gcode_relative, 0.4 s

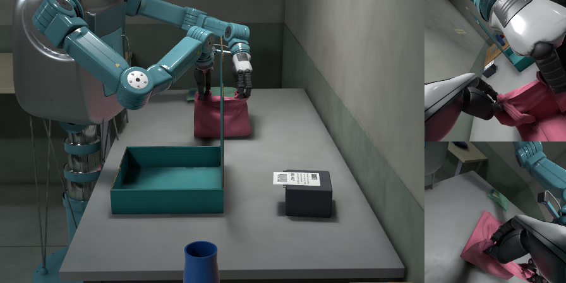R 417 30 147, 0 -5 -100, 0 100 -5, 2, tips 16 40 123, 22 57 125, 4 57 125. L 544 51 147, 7 -16 -98, -40 90 -17, 0, tips 19 -43 123, 22 -58 127, 3 -49 123. Base. Camera 819 -1784 681, -19 92 -35, 98 20 -1

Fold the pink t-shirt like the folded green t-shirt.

T1 G91 G1 X0.0 Y0.0 Z0.0 A0.0 B0.0 C0.0 S0.0
T2 G91 G1 X-0.4 Y1.0 Z-0.1 A-0.1 B-0.3 C0.0 S0.0
M100 (base) -12.0 57.1 0.0
